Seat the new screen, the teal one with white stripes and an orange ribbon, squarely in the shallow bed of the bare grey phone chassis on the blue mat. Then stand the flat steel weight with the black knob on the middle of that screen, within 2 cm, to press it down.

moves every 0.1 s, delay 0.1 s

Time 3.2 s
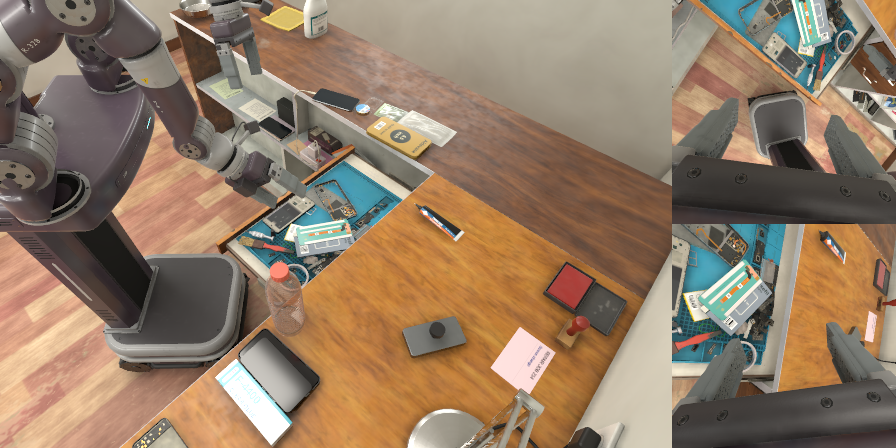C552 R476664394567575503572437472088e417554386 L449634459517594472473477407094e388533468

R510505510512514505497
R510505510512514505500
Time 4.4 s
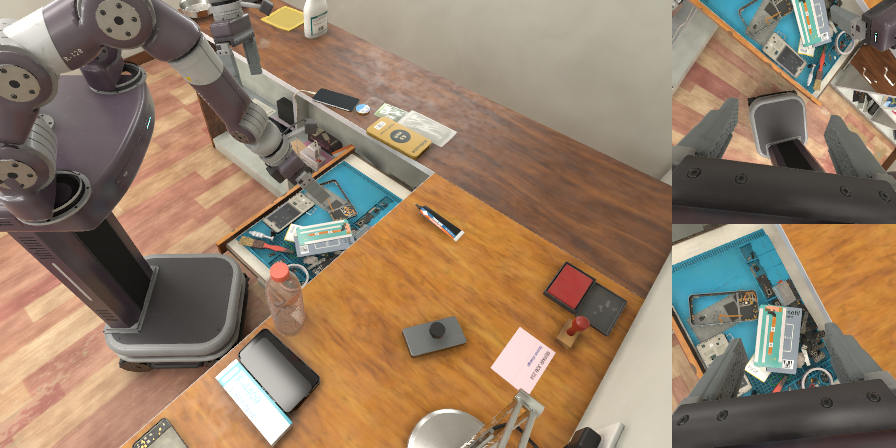C552 R490671408552585507543481412085e426562391 L449634459517594472473477407094e388533468

R509503509510511504500
R507503507508510503497
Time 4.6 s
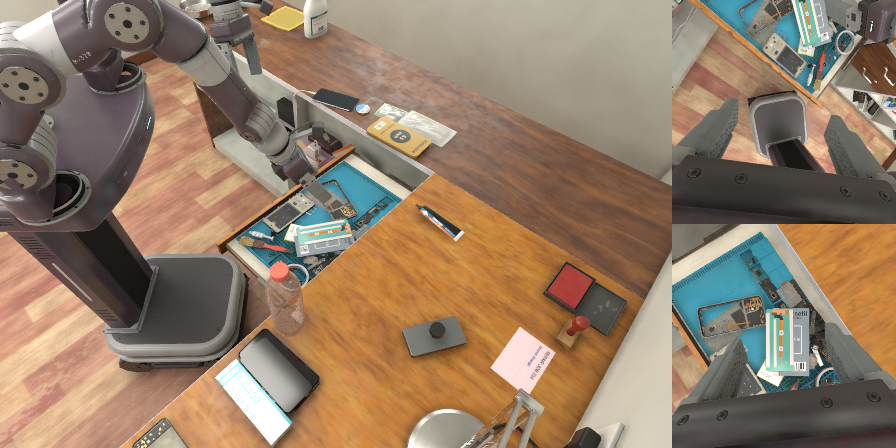C552 R492672410550586509535489407085e427563392 L449634459517594472473477407094e388533468

R506502506507508502497
R505501506506506502500
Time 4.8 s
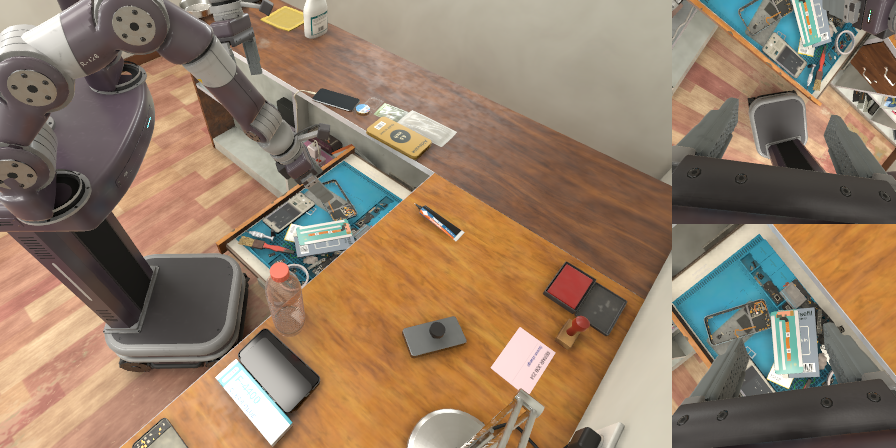C552 R493673411548587510528495404082e429564392 L449634459517594472473477407094e388533468

R503499504504504501500
hold
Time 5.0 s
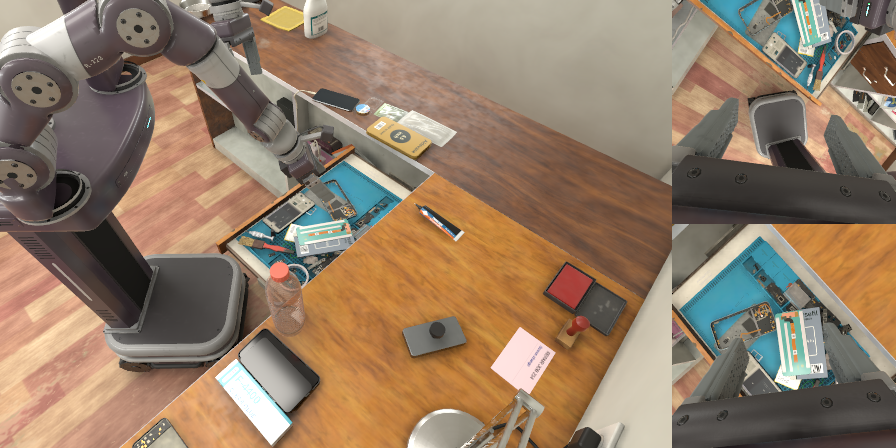C552 R494673412547587511525499403082e430565393 L449634459517594472473477407094e388533468

hold
R499499499500500500500
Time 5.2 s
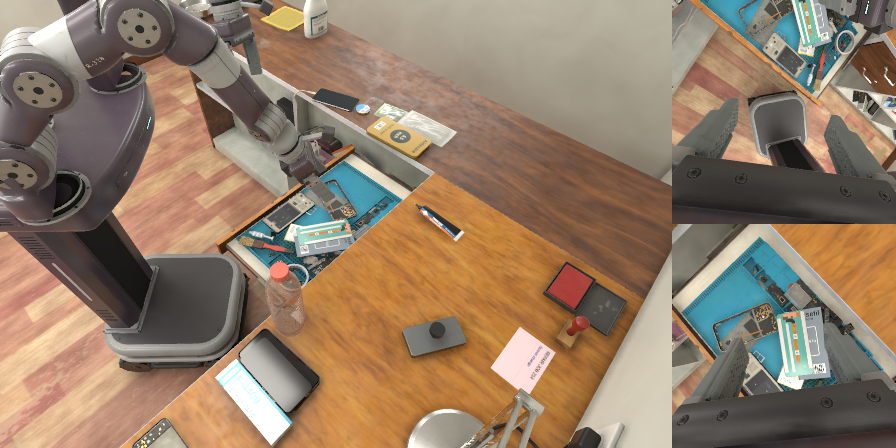C552 R495673413547587512523500403082e430565393 L449634459517594472473477407094e388533468

hold
hold
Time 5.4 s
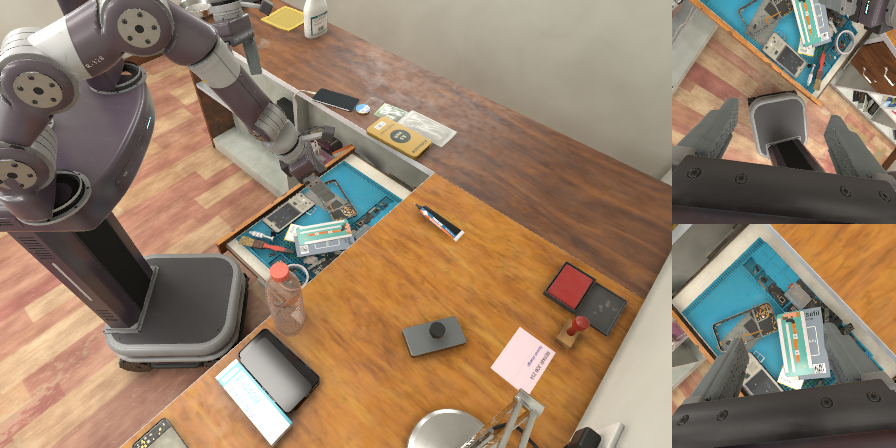C552 R495673413547587511523500403082e430565393 L449634459517594472473477407094e388533468

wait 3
R498498499
hold
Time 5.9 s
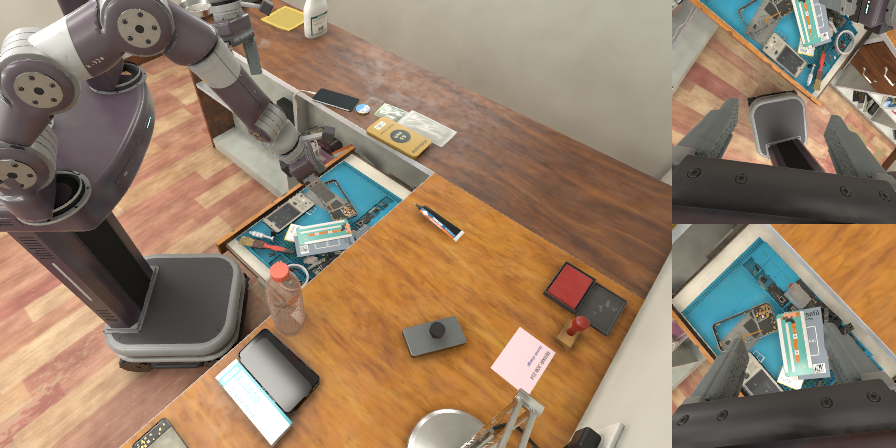C552 R495673413547587511523500403082e431565393 L449634459517594472473477407094e388533468

hold
hold
R499501500 L499501499
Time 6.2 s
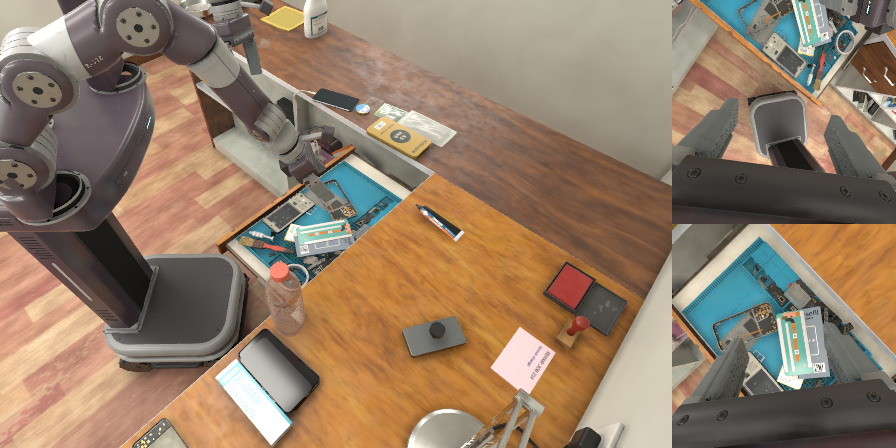C552 R494673413547587511523500403082e430565393 L449634459517594472473477407094e388533468

R499506500e501506501 L499506499e502505500
R499513499e501513500 L499512499e501513500
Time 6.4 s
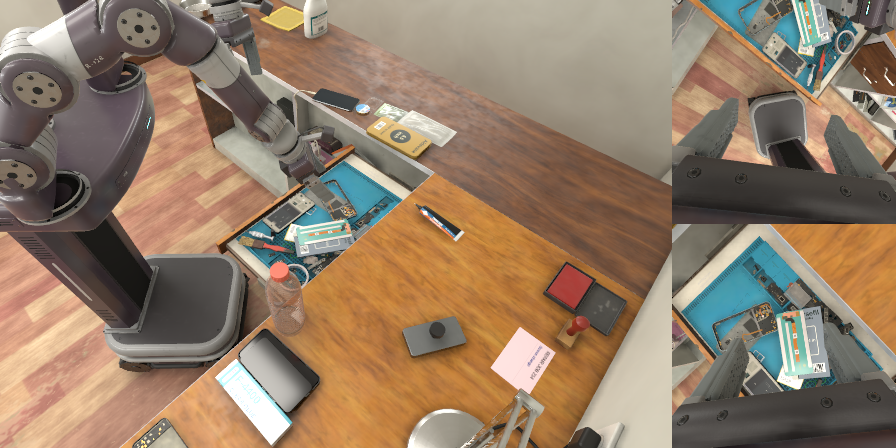C552 R494673413547587511523500403082e430565393 L449634459517594472473477407094e388533468

R499519499e501520500 L499519500e500520500
R499524499e500525500 L499524500e502523500
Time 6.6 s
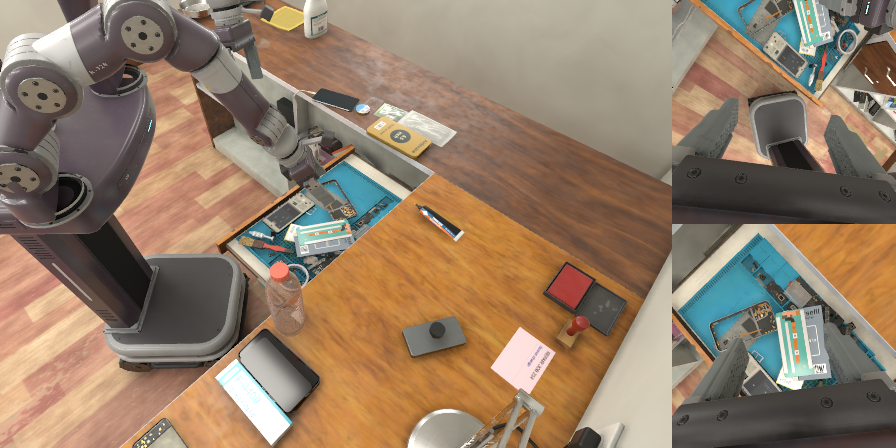C552 R494677413547587511523500403082e431568393 L449638459517594472473477407094e388535468

R499527500e500528500 L499527500e504524501
R499525500e500526500 L499525499e502524500
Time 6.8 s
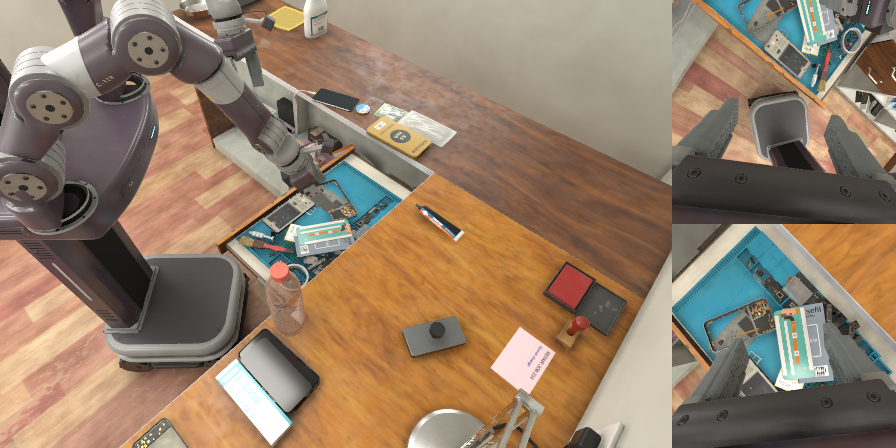C552 R494683412547588511523500403082e431573393 L449643459517594472472477407094e389540468

R499524499e500525500 L499524499e501524500
R499522499e500523500 L499522499e500523500
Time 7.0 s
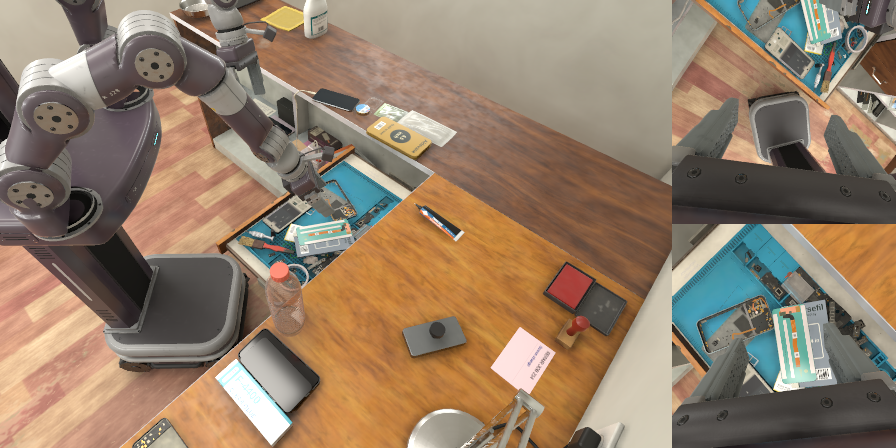C552 R494688413547587511523500403082e431578393 L449649459517594472473477407094e389545468

R499521499e500522500 L499521500e500523500
R499522500e500523500 L499521500e500523500
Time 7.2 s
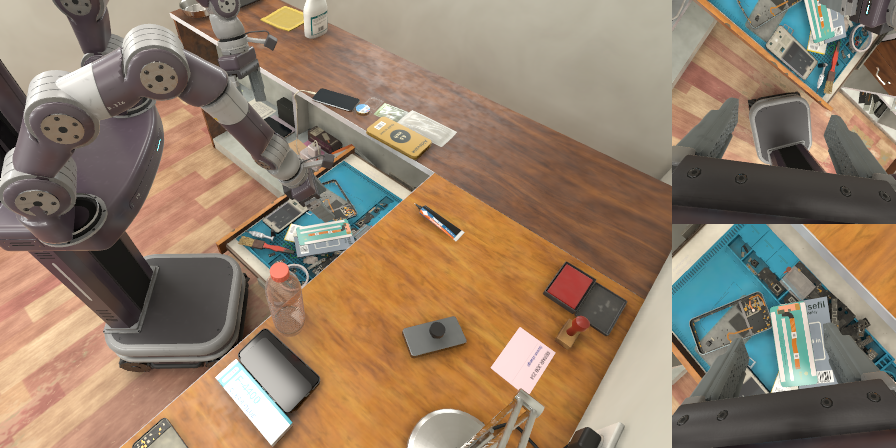C552 R494693412547587511523500403082e431584393 L449654459517594472473477407094e389550468

R499522500e500524500 L499522500e500523500
R499521500e500523500 L499522499e500523500
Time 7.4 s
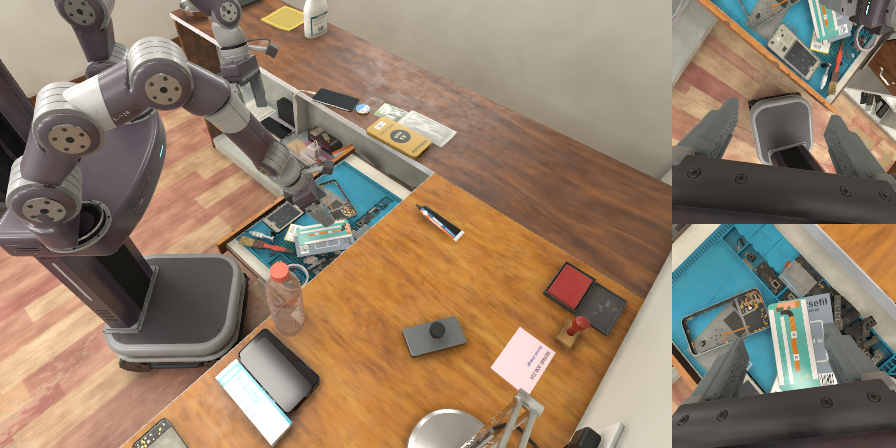C552 R494698413547587511523500403082e431588393 L449658459517594472473477407094e389555468

R499522499e500523500 L499522499e500523500
R499521499e501522500 L499521500e500522500
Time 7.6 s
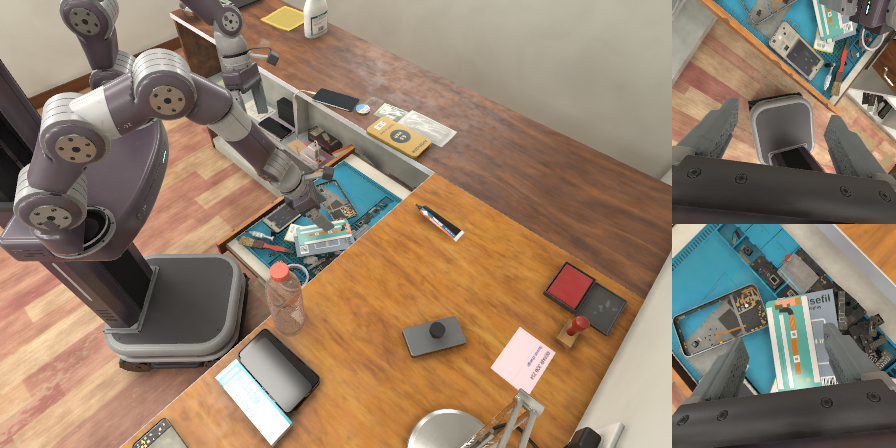C552 R494702413547587511523500403082e431593393 L449662459517594472473477407094e389560468

R499520499e500521500 L499520500e500522500
R499516500e500518500 L499516500e497521500
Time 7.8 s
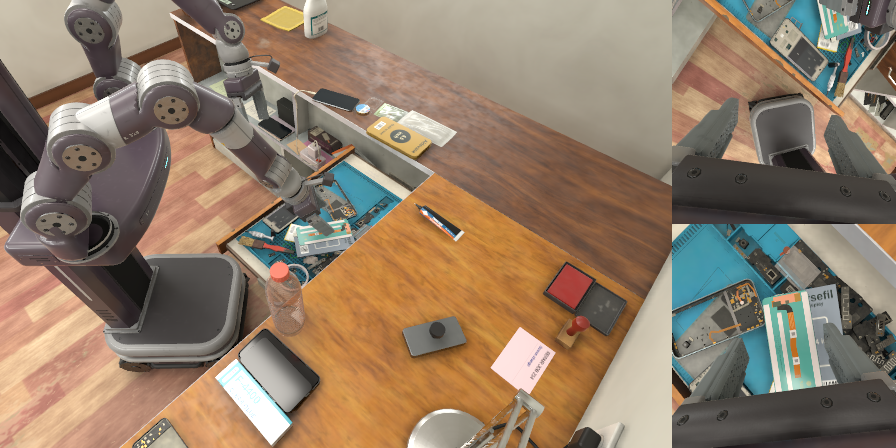C552 R494707412547587511523500403082e431598393 L449668459517594472473477407094e389565468

R499510500e500512500 L499510499e496515499
Re500505500
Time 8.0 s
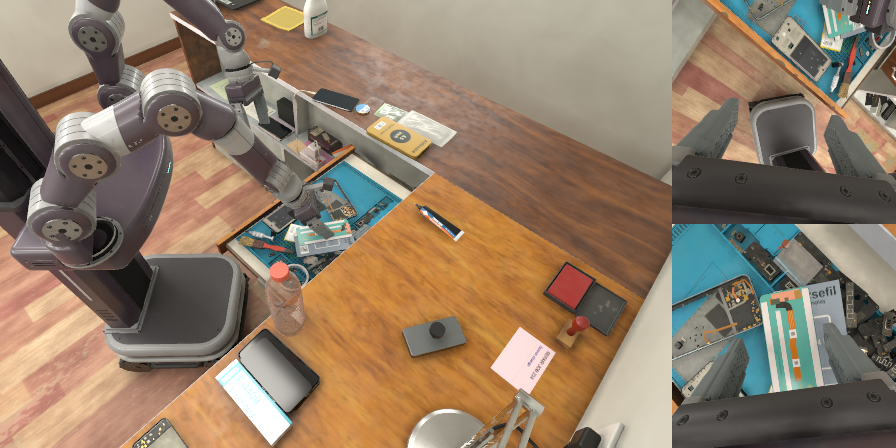C552 R494710413547587511523500403082e431602393 L449671459517594472472477407094e388569468

hold
hold
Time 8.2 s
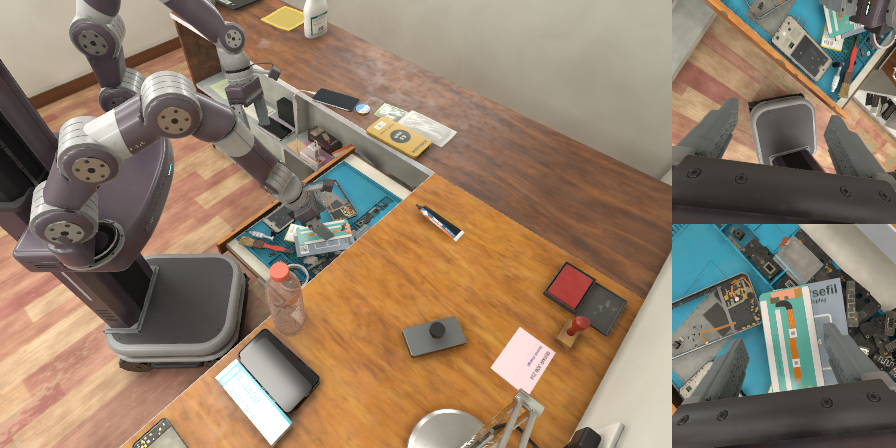C552 R494711413547587511523500403082e430603393 L449672459517594472473477407094e388571468

hold
hold
R502505498497500500497
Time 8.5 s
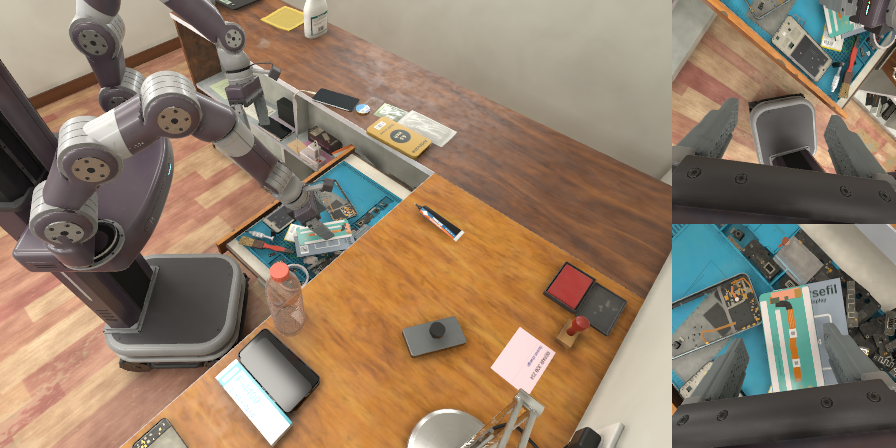C552 R494711413547587511523500403082e430603393 L449672459517594472473477407094e388571468

R503510497494501499495
R503512497494501499500
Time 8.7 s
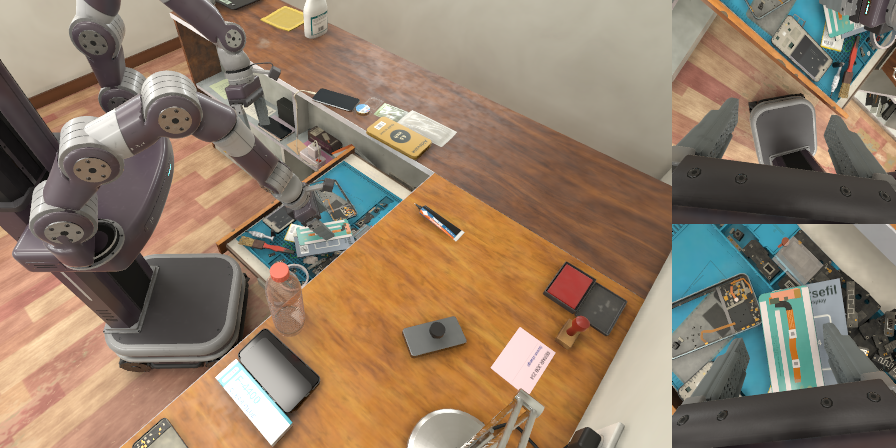C552 R495712412547588510523499403079e432603393 L449672459517594472473477407094e388571468

R502509498496501499500
R500508498
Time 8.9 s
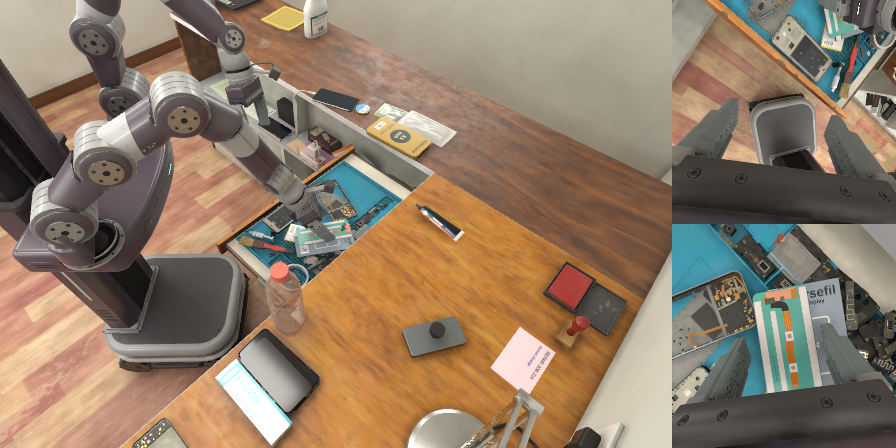C552 R496714412548588506523494403077e433605395 L449672459517594472473477407094e388571468

R500506499499500500500
hold
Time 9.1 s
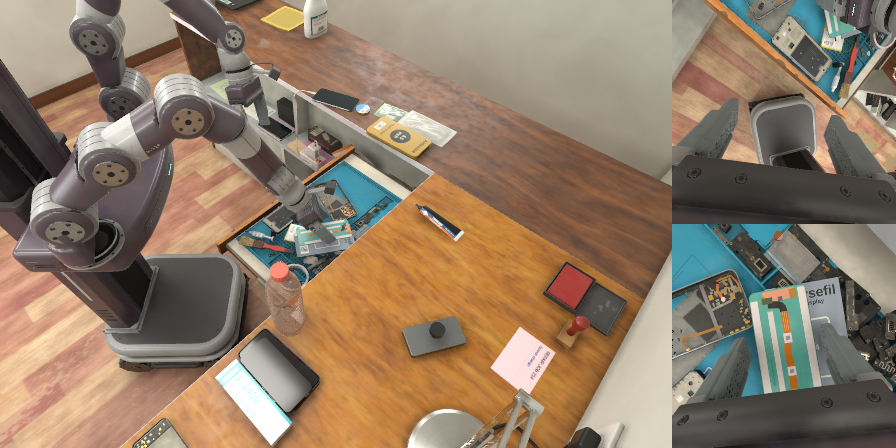C552 R496716412548588504522492403077e434606396 L449672459517594472473477407094e388571468

R500501500
hold
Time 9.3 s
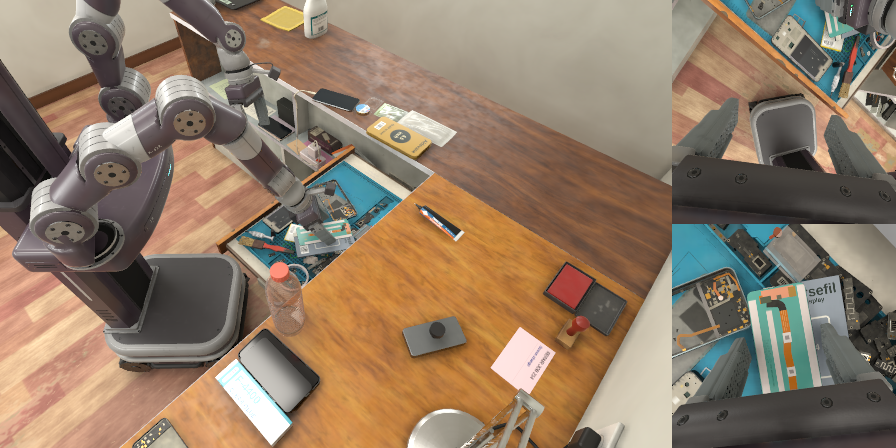C552 R496717411548588504522492403077e434607396 L449672459517594472473477407094e388571468

hold
R499501500501500500491
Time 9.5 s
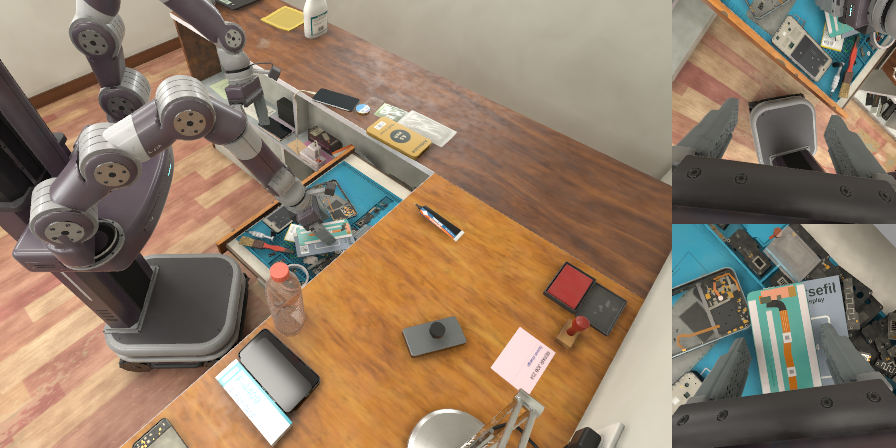C552 R496717411548588503522492403077e435607396 L449672459517594472473477407094e388571468

hold
R499500500
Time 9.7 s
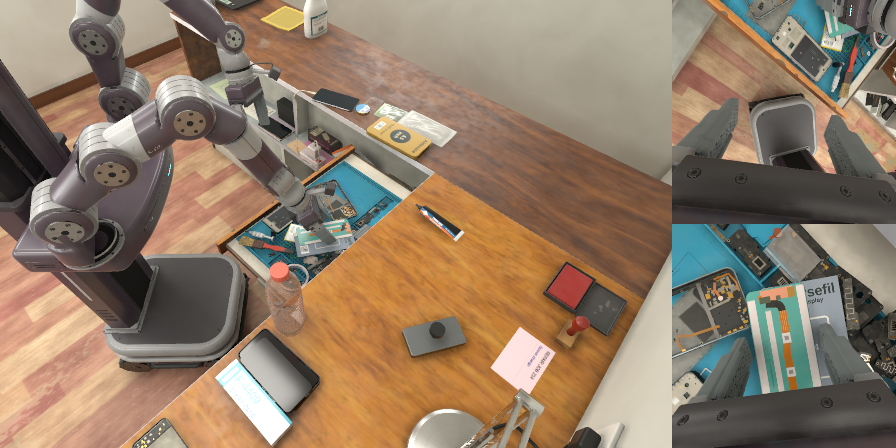C552 R496717411548588504522492403068e434607396 L449672459517594472473477407094e388571468

hold
hold
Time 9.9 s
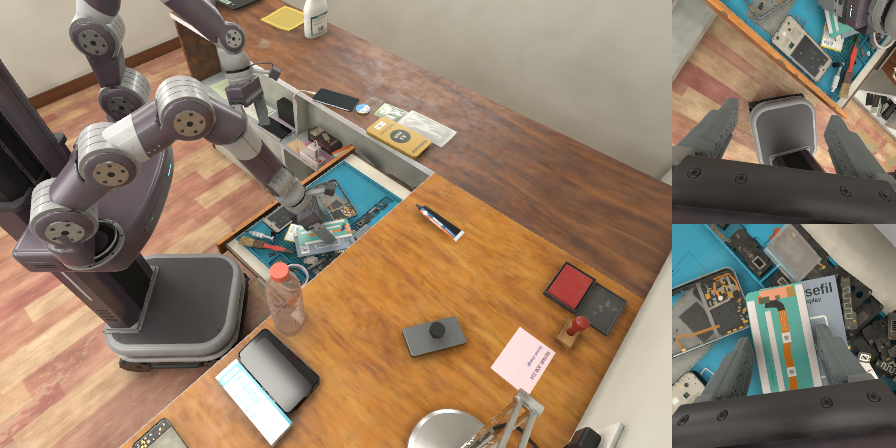C552 R496717411548587504522492403068e434607396 L449672459517594472473477407094e388571468

R499500500500500500493
hold
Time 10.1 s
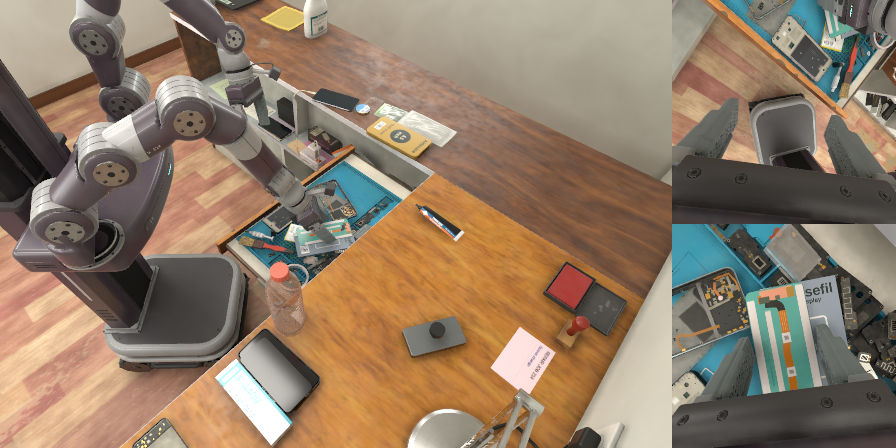C552 R496717411548588504522492403068e434607396 L449672459517594472473477407094e388571468

hold
hold
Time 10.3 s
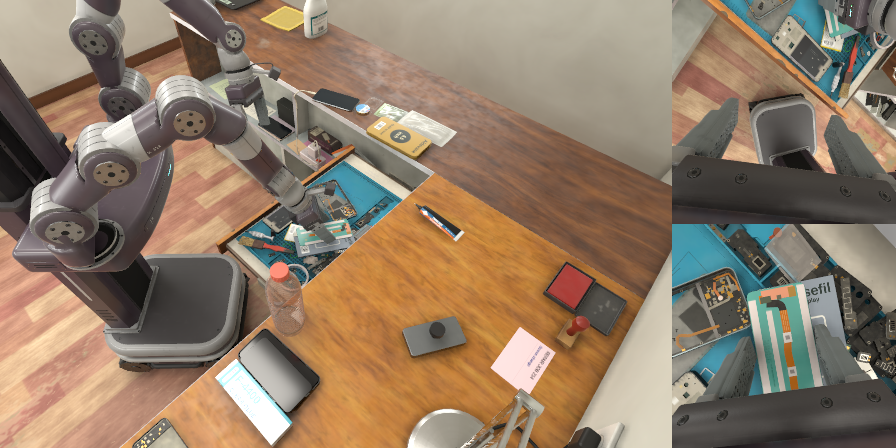C552 R496717411548587503522492403065e434607396 L449672459517594472473477407094e388571468

R499491500501499500494
R497483502501498500500
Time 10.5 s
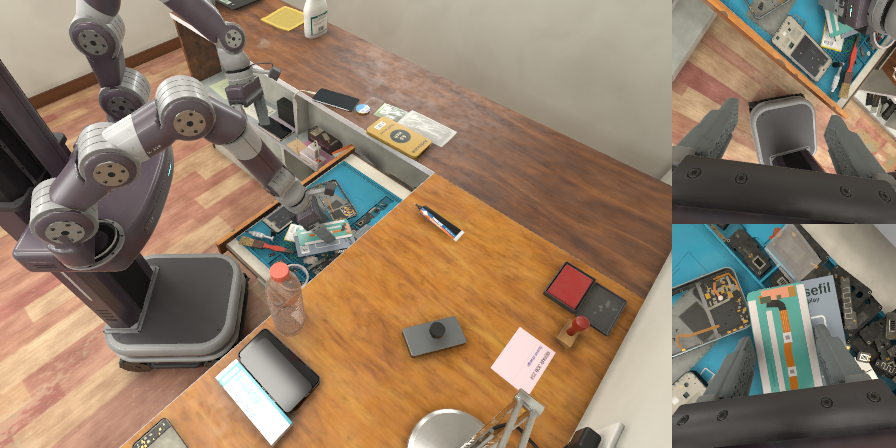C552 R496717411548587504522492403065e434607396 L449672459517594472473477407094e388571468

R490480505501494500500
R482485509502490500500
